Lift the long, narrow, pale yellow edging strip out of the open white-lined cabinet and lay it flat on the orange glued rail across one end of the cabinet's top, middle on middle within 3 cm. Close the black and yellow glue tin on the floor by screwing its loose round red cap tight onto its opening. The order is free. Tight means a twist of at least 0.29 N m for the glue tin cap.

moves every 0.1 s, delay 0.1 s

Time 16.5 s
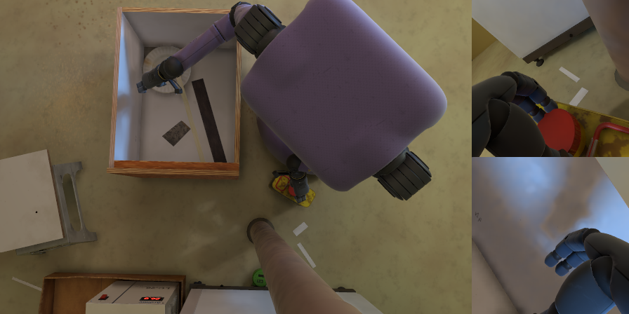C584 R420863353489599512404493473063t517501606i526580607m507580607e507800396 L562892255500600500458500591046t516491606i526429606m507429606e618810277

L500502500
L500503500
L500503500
L500503500
L501503500
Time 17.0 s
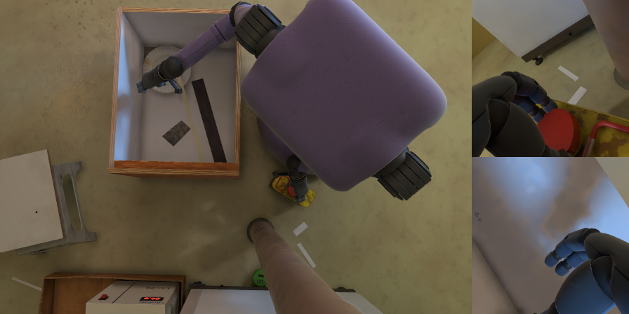C584 R420863353489599512404493473063t517501606i526580607m507580607e507800396 L562894255499600500458500591046t516491606i526429606m507429606e616810276

L501502500
L500499500
L501499500
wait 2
Lt503463489
hold
L501499500501502500500
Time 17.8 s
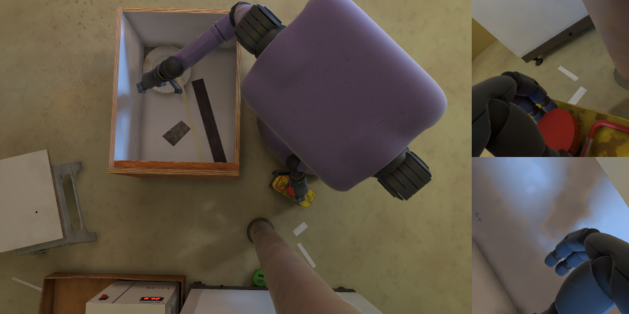C584 R420863353489599512404493473063t517501606i526580607m507580607e507800396 L562894255500600499458501591046t516491606i526429606m507429606e616810277

L501500500501515500500
L501500500501530501500
L501500500501538501500
L501501500501540501500
L501501500501540500500
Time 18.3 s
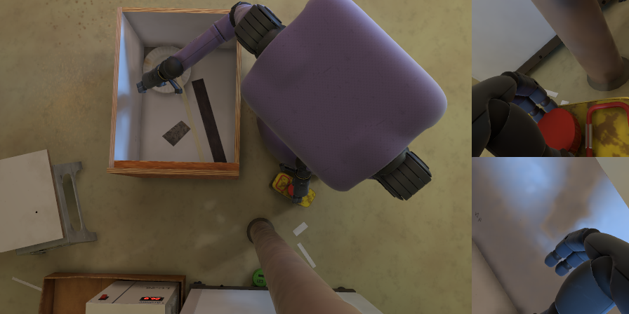C584 R420863353489599512404493473063t517501606i526580607m507580607e507800396 L562894254500600500508500600046t518491606i526429606m507429606e627808268

L501500500501540500500
L501500500501540500500
L501501501501540501500
L501501501501540500500
L502501501501541500500
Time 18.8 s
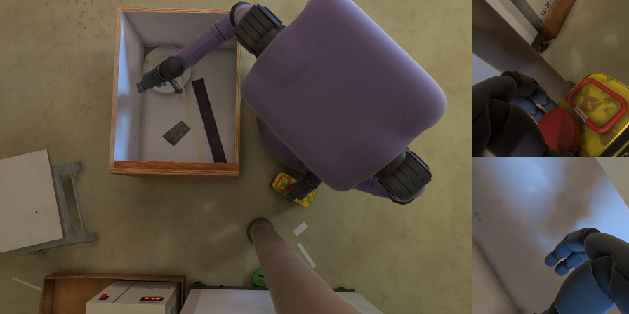C584 R420863353489599512404493473063t517501606i526580607m507580607e507800396 L562895254500600499573501568046t518491606i526429606m507429606e636804250

L502501501501540500500
L502501501501538500500
L502500501501525499500
L502500501501510499500
hold
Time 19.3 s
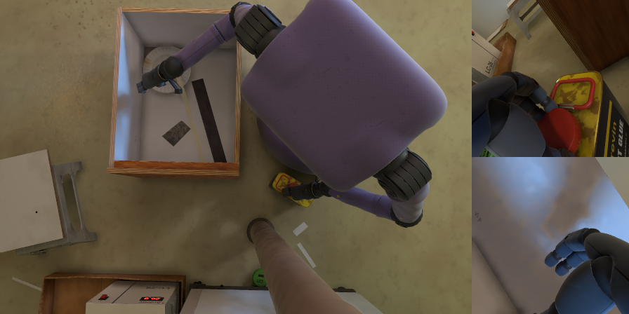C584 R420863353489599512404493473063t517501606i526580607m507580607e507800396 L562895254499600500597501523046t518490606i526429606m507429606e635800236

hold
L501499500500500500500t500478496i500515497m500508499
L502498501500501499500t500498500i500501500m500501500
L502496501t500502500i500498500m500498500
L502494501501498499500t500504500i500497500m500497500
L501494501501486499500t500510499i500493500m500493500
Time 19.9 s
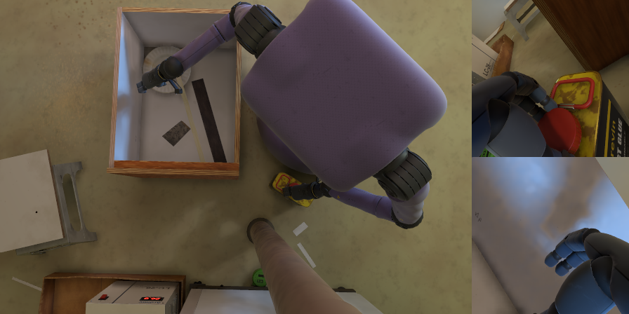C584 R420863353489599512404493473063t517501606i526580607m507580607e507800396 L562894255500600500597500523052t518493606i526425607m507425607e636800236

L500496500500472499500t499507500i500493500m500493500
L499498501500459500500t499503500m500495500e501512542
L499499500500449500500t499498500i500501500m500501500
L499499500499446500500i500504500m500504500e486515554
L500499500499445499500
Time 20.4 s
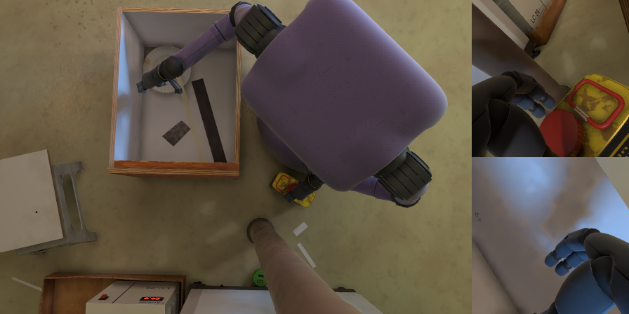C584 R420863353489599512404493473063t517501606i526580607m507580607e507800396 L562893255500600501553499585061t517498606i526421607m507421607e635805258

L499499500499445500500
L500500500499447500500e463508542
L500502500499455499500
L499503500499467499500
L500502501500482500500
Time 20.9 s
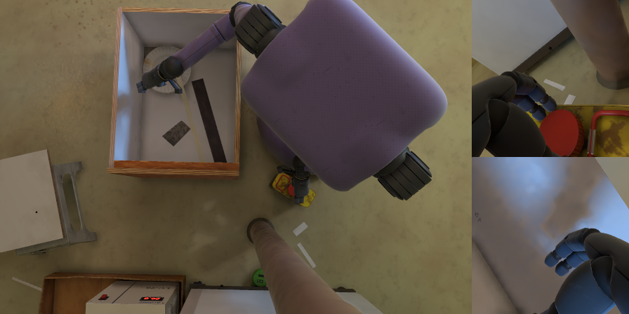C584 R420863353489599512404493473063t517501606i526580607m507580607e507800396 L562894255501600500470500595058t517497605i526423607m507423607e619809278

hold
L500499500500499500500
hold
Lt500494500i500506500m500506500
Lt500487500i500512500m500512500
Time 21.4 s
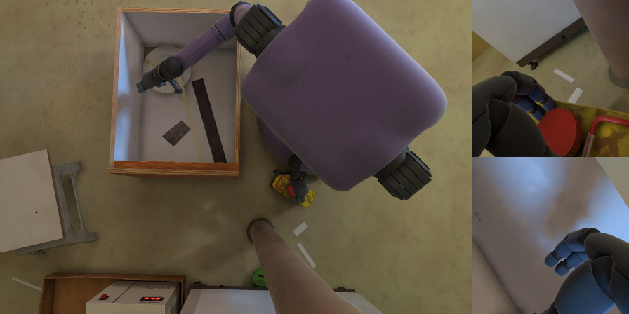C584 R420863353489599512404493473063t517501606i526580607m507580607e507800396 L562894255501600501465500594056t517496605i526424607m507424607e617809279

Lt500492500i500508500m500508500
Lt501490500i500505499m500502500
Lt502476497i500514497m500506499
L500500500t503463491i500524493m500512497
L500501500t503463490
Lt503462489i500527492m500515497
hold
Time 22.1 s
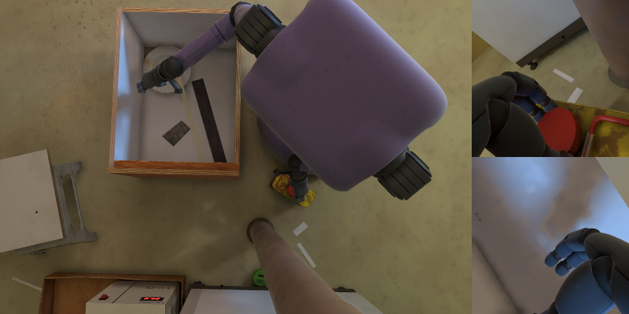C584 R420863353489599512404493473063t517501606i526580607m507580607e507800396 L562895255501600500465500594046t516491606i526429607m507429607e617809279

hold
hold
L501501500
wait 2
L501501499500503500500
L500501499500517500500
L501500500500531501500
L501500500500538501500
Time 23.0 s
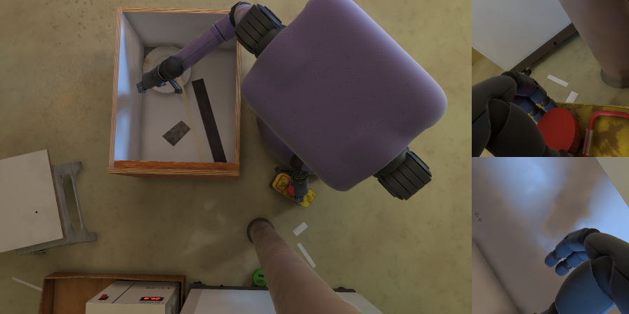C584 R420863353489599512404493473063t517501606i526580607m507580607e507800396 L562895255501600500487500599046t517491606i526429607m507429607e623809275

L501501500501540500500
L501501500501540500500
L501500501501540500500
L501501501500540500500
L501501501501540501500
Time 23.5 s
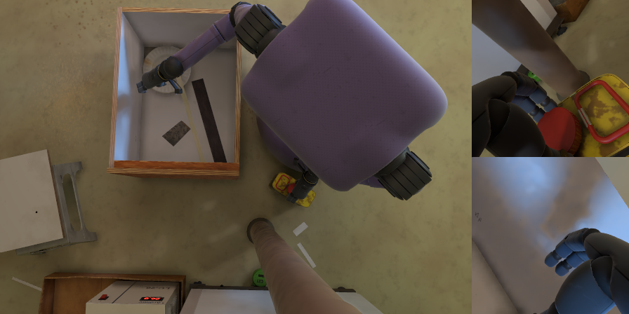C584 R420863353489599512404493473063t517501606i526580607m507580607e507800396 L562895254501600500557500582046t517491606i526429607m507429607e635806259

L501500501501540501500
L501501502501541500500
L501501502501540500500
L502500502501531500500
L502500502501516500500
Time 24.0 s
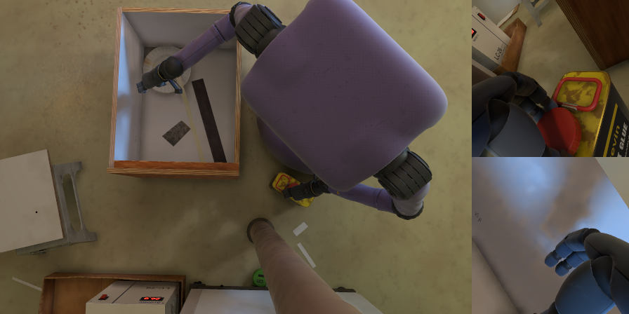C584 R420863353489599512404493473063t517501606i526580607m507580607e507800396 L562895254500600500596500528046t516490606i526429607m507429607e637801240

hold
hold
hold
L501499501t502480497i500514497m500508499
L502498501t501500500i500499500m500499500
L502495501t500502500i500498500m500498500
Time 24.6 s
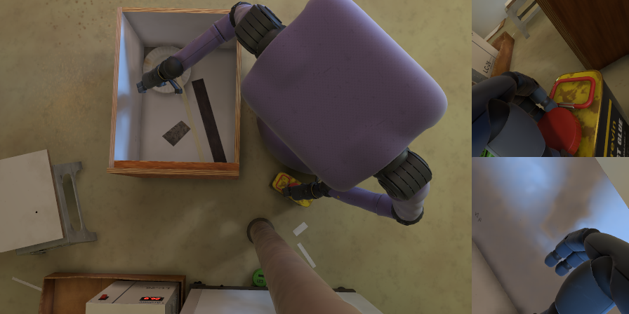C584 R420863353489599512404493473063t517501606i526580607m507580607e507800396 L562895254500600500597500524047t517491606i526428607m507428607e636800238

L501493501500498500500t500504500i500496500m500496500
L500494501500487500500t500509499i500493500m500493500
L500496501500473500500t500506500i500494500m500494500
L499498500499460500500t500502500i500498500m500498500e501511543
L499498499499452500500i500502500m500502500
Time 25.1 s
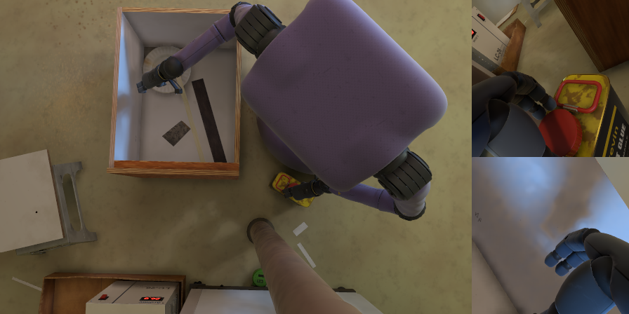C584 R420863353489599512404493473063t517501606i526580607m507580607e507800396 L562893255501600501587499549063t517499605i526420607m507420607e639802249

L500499499499449500500t500498500i500503500m500503500
L500499500499448500500e477511553
L500500500499447500500
L500501499499449500500
L500502500500458499500e466507523
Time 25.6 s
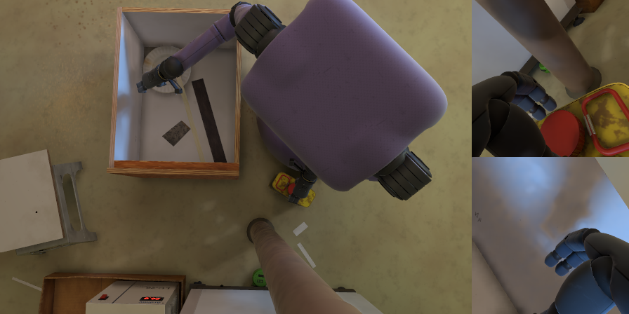C584 R420863353489599512404493473063t517501606i526580607m507580607e507800396 L562893255500600501509499600059t517497605i526422607m507422607e626807276

L500502500500469499500e472506506
L500501500499483500500
hold
hold
L500499499500500500500
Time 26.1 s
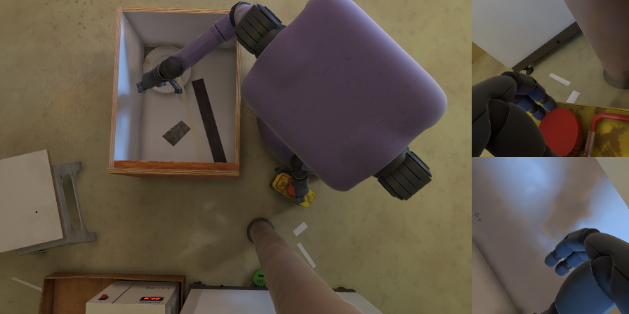C584 R420863353489599512404493473063t517501606i526580607m507580607e507800396 L562894255500600500471500596059t517497605i526423607m507423607e619809278

Lt500494500i500506500m500506500
Lt500488500i500512500m500512500
L500499500t500488500i500512500m500512500
Li500504499m500501499
L500502501t502477497i500512497m500505499
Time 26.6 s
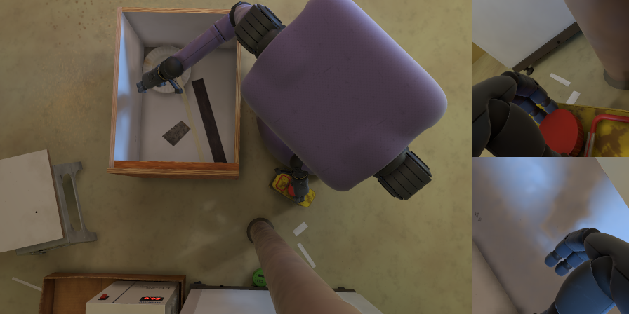C584 R420863353489599512404493473063t517501606i526580607m507580607e507800396 L562894255500600500471500596049t516493606i526429607m507429607e619809278

L500504501t503463491i500522493m500510497
L500504500t503464491i500524493m500512498
L501504499t503462489i500527492m500516497
L501504499t504462489
L501505499
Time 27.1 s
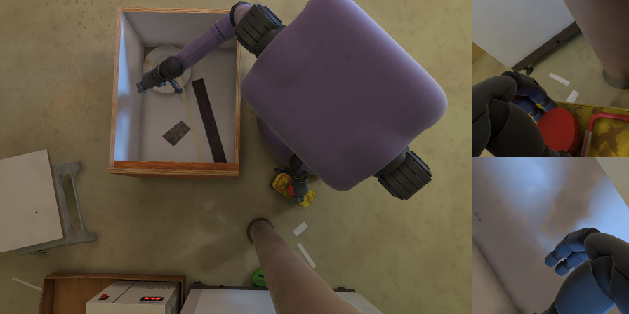C584 R420863353489599512404493473063t517501606i526580607m507580607e507800396 L562895255500600500471500596046t515490606i526429606m507429606e618809278

L501505500t505462489m500515497
L501506500
L502506500501503500500
L502505500501517500500
L502505500501532500500
L502506501501540500500
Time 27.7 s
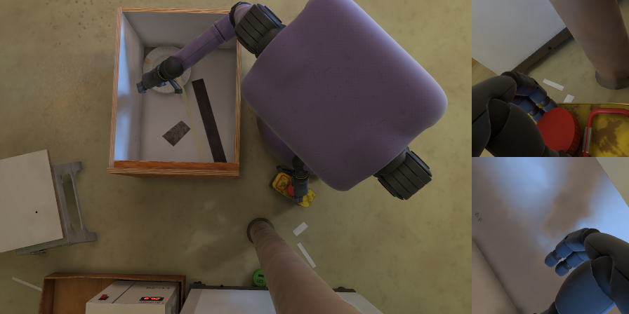C584 R420863353489599512404493473063t517501606i526580607m507580607e507800396 L562895255500600500494500600046t515490605i526429606m507429606e624809275

L502506501501541500500
L502506501501541499500
L502505501501540499500
L502505501501532500500
L503506502501523500500
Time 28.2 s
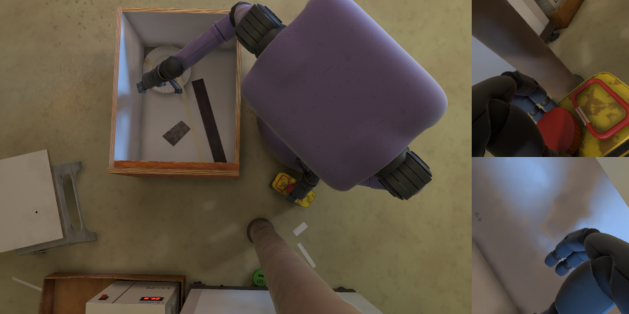C584 R420863353489599512404493473063t517501606i526580607m507580607e507800396 L562895254500600500560500580046t516491606i526429606m507429606e635805259

L502506502501519500500
L502506502501518499500
L502506502501514499500
L502506503501509499500
L500499500500496500500
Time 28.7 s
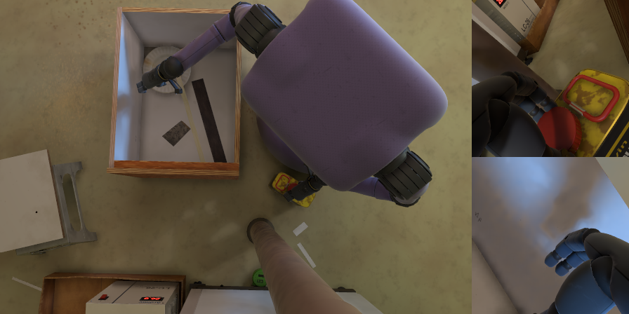C584 R420863353489599512404493473063t517501606i526580607m507580607e507800396 L562895254500600500578500563046t518491606i526429606m507429606e637804252

hold
hold
hold
hold
L501502500500503500500
L501504500500505500500
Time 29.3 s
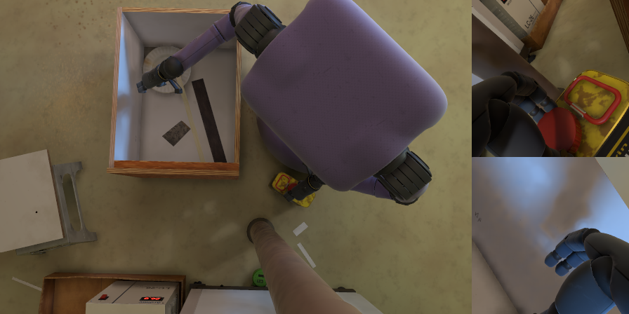C584 R420863353489599512404493473063t517501606i526580607m507580607e507800396 L562895254500600500574500567046t517491606i526429606m507429606e637804254

L501505500500507500500
L501505500500508500500
L501506500500508499500
L500506501500508499500
L501505501500508500500
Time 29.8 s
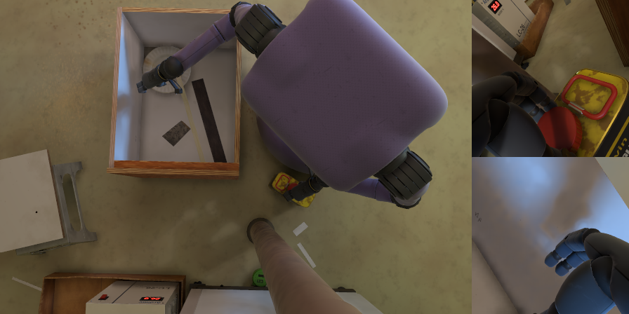C584 R420863353489599512404493473063t517501606i526580607m507580607e507800396 L561895254500600499581501558046t519491606i526429606m507430606e637803250

L501505501500506500500
L501505501500505499500
L500499500500499500500
hold
hold
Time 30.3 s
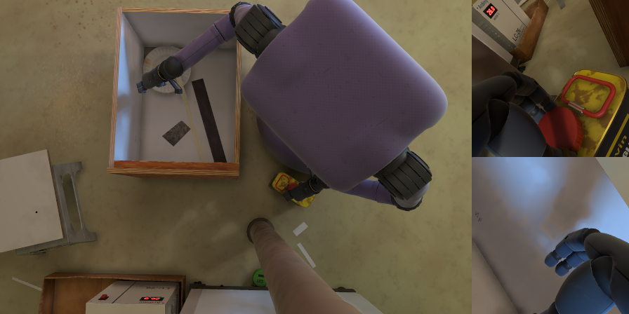C584 R420863353489599512404493473063t517501606i526580607m507580607e507800396 L562895254499600500582501557046t519491606i526429606m507429606e637803250

hold
hold
Re494497504
Re486490512
R500499499e480484517
Re476482516
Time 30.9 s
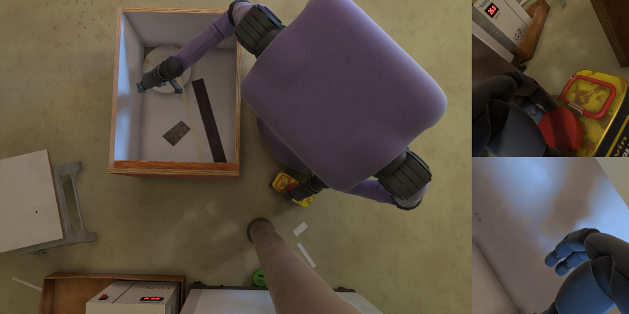C584 R420863353489599512404493473063t517501606i526580607m507580607e502796401 L562895254499600500582501557046t519491606i526429606m507429606e637803250

Re476481515
R501498500e475481513
Re474480511
R500498499e474481508
Re474481505 Lt503461488
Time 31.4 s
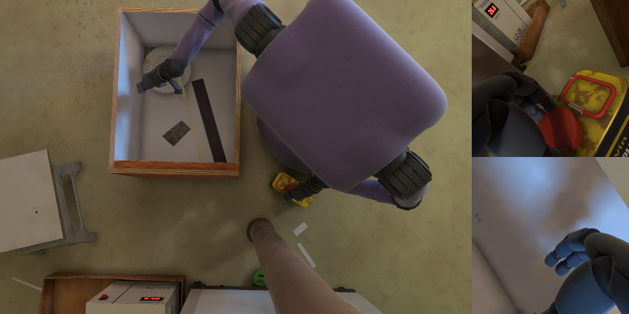C584 R420863353489599512404493473063t517501606i526580607m507580607e490785408 L562895254499600500582501557046t519491606i526429606m507429606e637803250

Re474481503
R501499500e475481501
Re475482499
Re477483497
Re478484496
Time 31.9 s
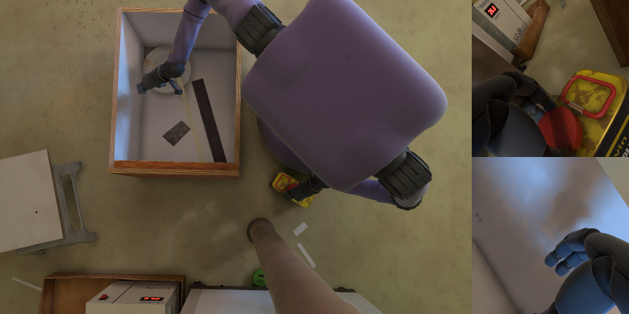C584 R420863353489599512404493473063t517501606i526580607m507580607e476775409 L562895254499600499582501557046t519491606i526429606m507429606e637803250

Re480485495
Re482487494
Re483488493
Re484489493
Re485490492
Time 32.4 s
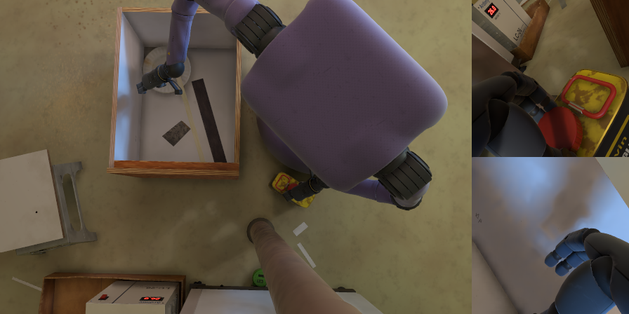C584 R420863353489599512404493472063t517501606i526580607m507580607e467767406 L562895254499600499582501557046t519491606i526429606m507429606e637803250

Re487491492
Re489492493
Re490494493
hold
hold
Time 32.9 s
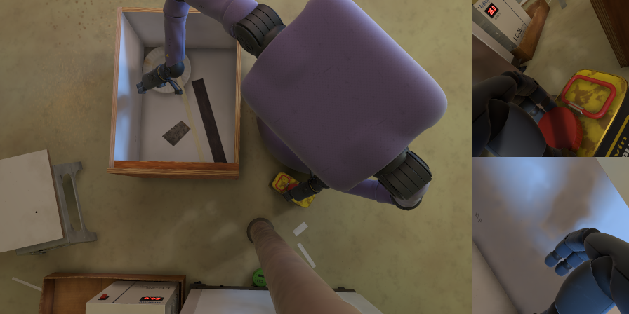C584 R420863353489599512404493472063t517501606i526580607m507580607e461763403 L562895254499600499582501557046t519491606i526429606m507429606e637803250

hold
hold
L500499500500500500500
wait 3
L500499500500500500500
hold
hold
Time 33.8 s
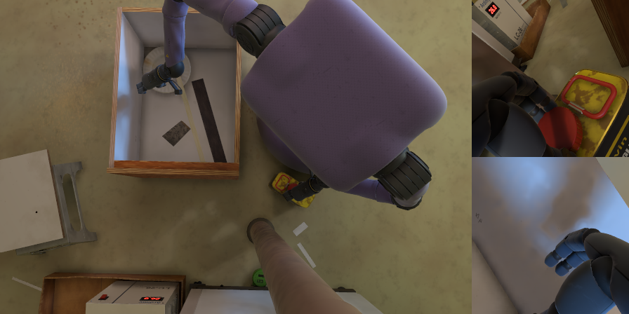C584 R420863353489599512404493472063t517501606i526580607m507580607e461763403 L562895254500600499582501558047t520491606i526429606m507429606e637803250

hold
Lt503468493i500521495m500512498
Lt501487499i500508499m500504500
Lt500501500i500499500m500499500
Lt500503500i500497500m500497500
Lt500504500i500495500m500495500
Lt499505500i500494500
Lt498502500i500497500m500499500
R501499501 L501498500500501500500t498500500i500501500
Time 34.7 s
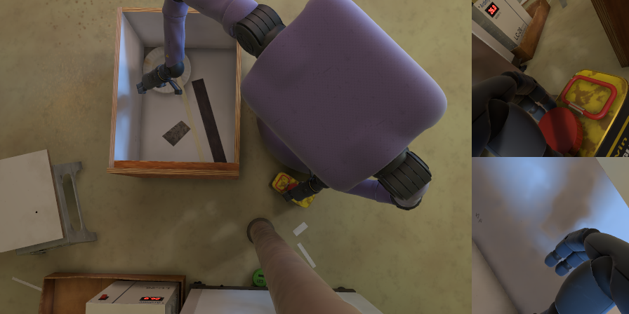C584 R420863353489599512404493472063t517501606i526580607m507580607e461763403 L561895254500600499582501557058t519497606i526423606m507423606e637803250

R501501501 L501497501t498498500
R503507501 L500492501500501501500t499498500
R506514502 L500485501499501502500
R509522504 L499474500497500503500
R510528505 L497463500496500504500
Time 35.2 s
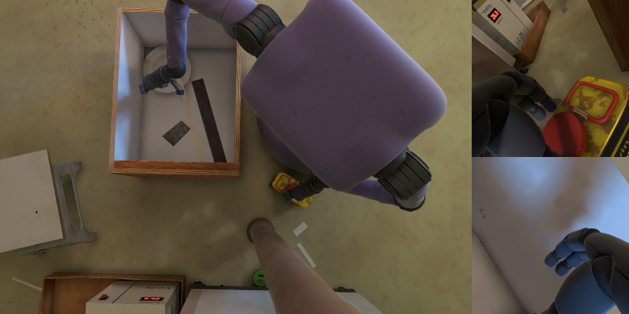C584 R423869354489599512404493472063t517501606i526580607m507580607e463768402 L561889254497600497583504556055t517496606i526425606m507425606e641801249

R511531506501500500500 L495455501495500505500e515490494
R512533505 L493451501494500507500e515489494
R512533505 L491450501494502508500e513490494
R512533506 L487449500494503508500e509492493
R512533506501500499500 L483450500495504509500
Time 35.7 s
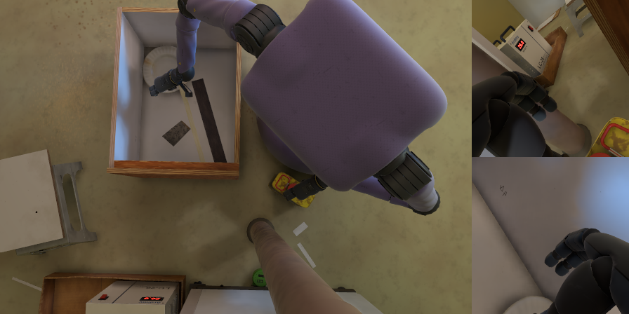C584 R429888357490599512404493472063t517501606i526580607m507580607e470782396 L556863254485598488583520553055t517495606i526425606m507425606e648796246

R512532505 L479451499496506509500
R510529505 L478452498496507509500
R509526504 L477452498496507509500e495499486
R507519503 L479456499497507508500e493500485
R505511502 L482461498497506508500e492501488
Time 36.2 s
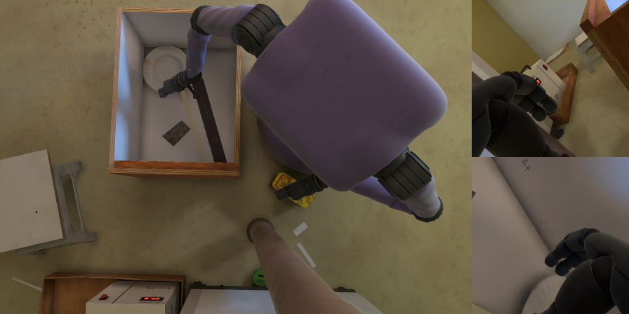C584 R434904359491599513404495471063t517501606i526580607m507580607e478793388 L544837253468593484584536541055t517495606i526425606m507425606e648794240

R503504501 L487472499498504506500
L491482500499503504500
L496490500
hold
hold
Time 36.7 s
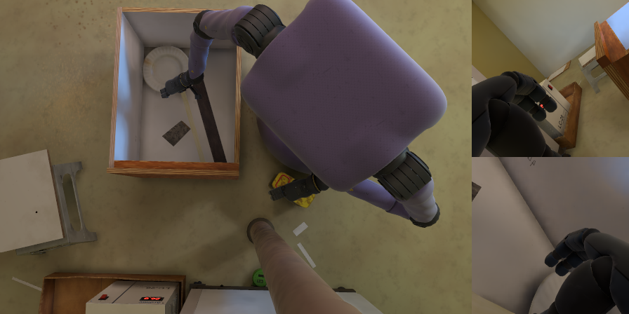C584 R435905359491599513404495471063t517501606i526580607m507580607e479795387 L539829252461591484583542536055t517495606i526425606m507425606e646795238

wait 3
R499499500
hold
hold
R500498500
hold
hold
R502500499500499500500
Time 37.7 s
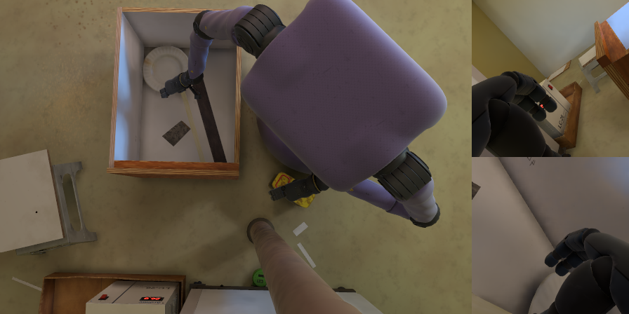C584 R434905359491599513404495471063t517501606i526580607m507580607e479795387 L539829252461591484583542536055t517495606i526425606m507425606e646795238

R503502498
R506506496500499500500
R508510495501498500500
R509513496
R508514497500499500500
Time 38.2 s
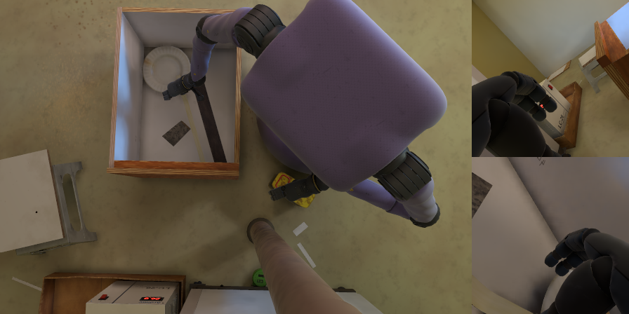C584 R437910357490599514405495469063t517501606i526580607m507580607e482799382 L539829252461591484583542536055t517495606i526425606m507425606e646795238

R505513499
R504512501
R503508502
R501503502
R500500501
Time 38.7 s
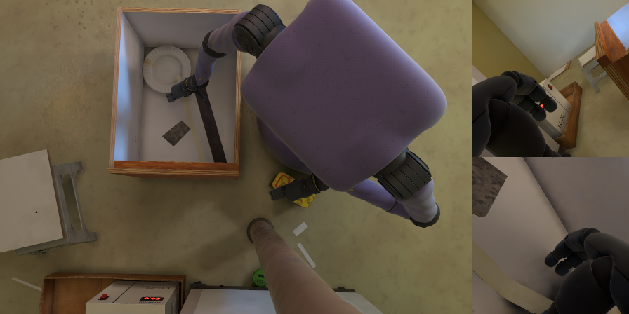C584 R439916357490599513405495468063t517501606i526580607m507580607e486803374 L539829252461591484583542536055t517495606i526425606m507425606e646795238

hold
hold
hold
R501499500
Re496499494
hold
